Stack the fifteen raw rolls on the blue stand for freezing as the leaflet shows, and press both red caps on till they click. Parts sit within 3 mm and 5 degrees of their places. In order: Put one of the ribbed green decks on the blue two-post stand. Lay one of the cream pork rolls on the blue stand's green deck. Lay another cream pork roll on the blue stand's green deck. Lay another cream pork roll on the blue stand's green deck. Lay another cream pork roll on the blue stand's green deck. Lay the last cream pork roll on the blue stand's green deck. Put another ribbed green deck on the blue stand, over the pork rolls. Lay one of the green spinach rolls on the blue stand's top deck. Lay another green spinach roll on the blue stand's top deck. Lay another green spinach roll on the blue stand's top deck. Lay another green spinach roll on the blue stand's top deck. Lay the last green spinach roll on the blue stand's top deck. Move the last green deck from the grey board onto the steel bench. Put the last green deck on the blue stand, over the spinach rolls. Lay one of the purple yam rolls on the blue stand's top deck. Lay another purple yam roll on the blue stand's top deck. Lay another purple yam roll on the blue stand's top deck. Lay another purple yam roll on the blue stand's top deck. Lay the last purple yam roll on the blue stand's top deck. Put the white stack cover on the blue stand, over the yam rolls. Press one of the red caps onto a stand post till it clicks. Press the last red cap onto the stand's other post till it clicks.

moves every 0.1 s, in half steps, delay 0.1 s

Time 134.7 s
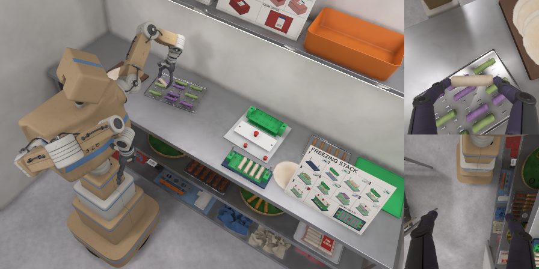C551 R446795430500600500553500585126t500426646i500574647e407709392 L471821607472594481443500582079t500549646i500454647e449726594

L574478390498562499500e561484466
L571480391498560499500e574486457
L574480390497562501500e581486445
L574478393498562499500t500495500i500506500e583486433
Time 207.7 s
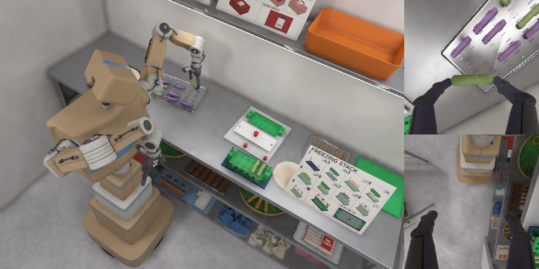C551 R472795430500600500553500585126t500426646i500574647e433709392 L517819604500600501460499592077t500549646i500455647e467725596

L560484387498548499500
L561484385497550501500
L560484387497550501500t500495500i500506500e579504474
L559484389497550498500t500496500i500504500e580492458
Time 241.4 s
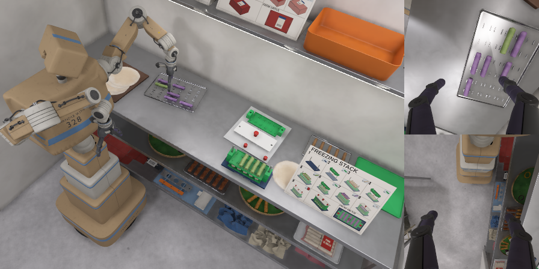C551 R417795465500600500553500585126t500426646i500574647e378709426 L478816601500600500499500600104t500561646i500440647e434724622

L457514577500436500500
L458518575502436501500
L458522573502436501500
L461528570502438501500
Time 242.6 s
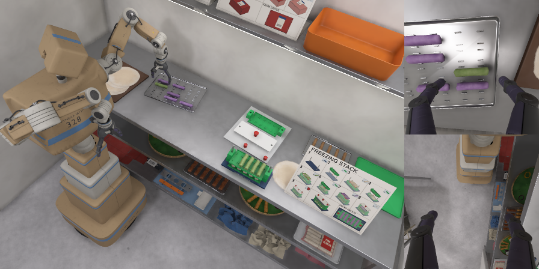C551 R417795465500600500553500585126t500426646i500574647e378709426 L462838633500600500407500538104t500561646i500440647e418734632

L498504499
L498500499
hold
hold
hold
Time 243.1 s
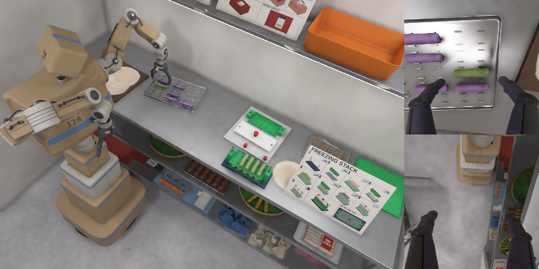C551 R417795465500600500553500585126t500426646i500574647e378709426 L462840633500600500407500537104t500561646i500440647e419734633

L498512499t500497500i500502500
L499526497t500493501i500508501
L499532497t500497500i500502500
L498532499t500495501i500506501
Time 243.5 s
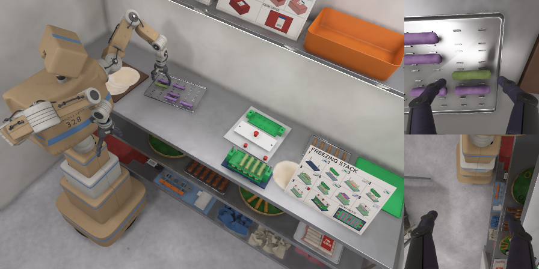C551 R417795465500600500553500585126t500426646i500574647e378709426 L462844633500600500407500537096t500556647i500444647e420736633

L496526500t500502500i500500499
L497518498t500498500i500506500
L498506499t500501500i500501500
Lt500500499i500498500
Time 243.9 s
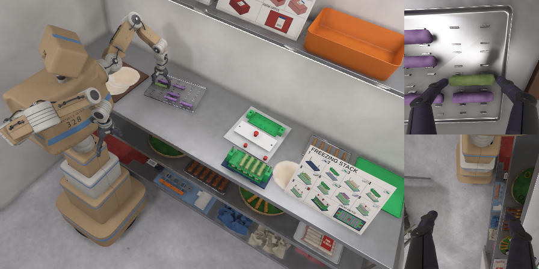C551 R417795465500600500553500585126t500426646i500574647e378709426 L462849633500600500407500537091t500555647i500448647e422739633

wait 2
Lt500494500i500504500
Li500504500
hold
L497498498i500504500
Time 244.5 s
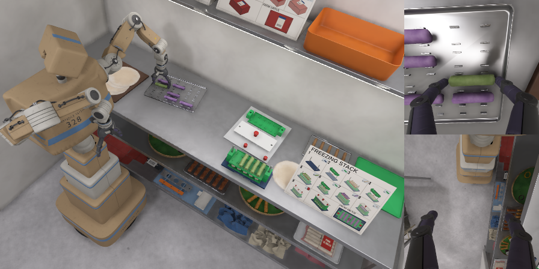C551 R417795465500600500553500585126t500426646i500574647e378709426 L462849633500600500407500537087t500552646i500448647e423740633

Lt500501500i500503500
Lt500497500i500508500
L497494501
L497484501t500494500i500509500
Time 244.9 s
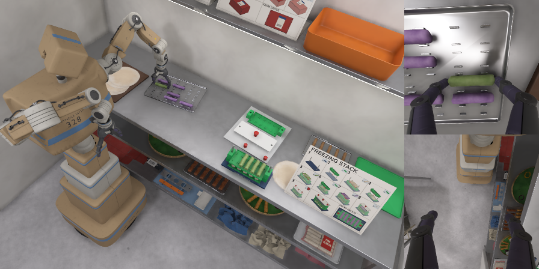C551 R417795465500600500553500585126t500426646i500574647e378709426 L462849633500600500407500537085t500552646i500450647e423740633

L497468501500502500500t500493500
L497446498500512500500i500508500
L497428498500526500500t500493500i500508500
L498418496500542500500i500509500
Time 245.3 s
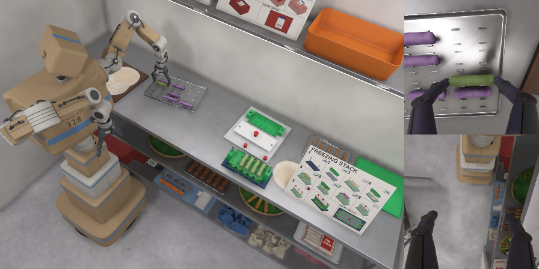C551 R417795465500600500553500585126t500426646i500574647e378709426 L462843633500600500408500540082t500550646i500451647e420736633

L501418491500554500500
L509424473500562500500
L517438452500564500500
L524454435499564502500
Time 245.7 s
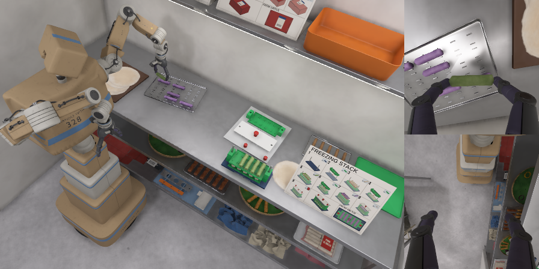C551 R417795465500600500553500585126t500426646i500574647e378709426 L463827630501600501429500570080t500549646i500452647e416726630

L526468427499564502500
L527474423498562499500
L528476421498562499500
L528476421500564500500t500494500i500508500
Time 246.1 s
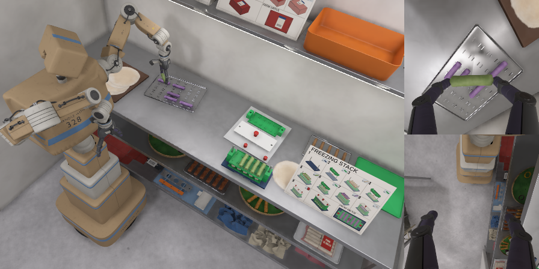C551 R417796465500600500553500585126t500426646i500574647e378709426 L469820616500600500469500595078t500548646i500453647e421723626

L527478423500562500500
L528478421498562499500
L527478423497562501500
L524478431498556499500t500494500i500509500
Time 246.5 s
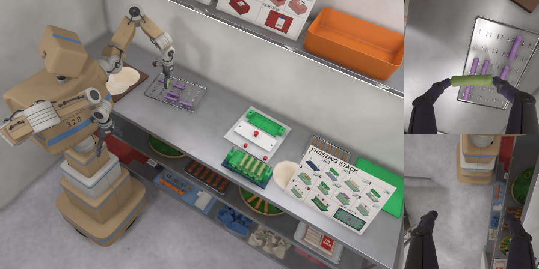C551 R417795465500600500553500585126t500426646i500574647e378709426 L475815599500600501515499599076t500547646i500454647e431722622

L521482440500548500500
L514486457500534500500
L507490472498522499500t500495500i500507499
L502492485498512499500t500497500i500505500
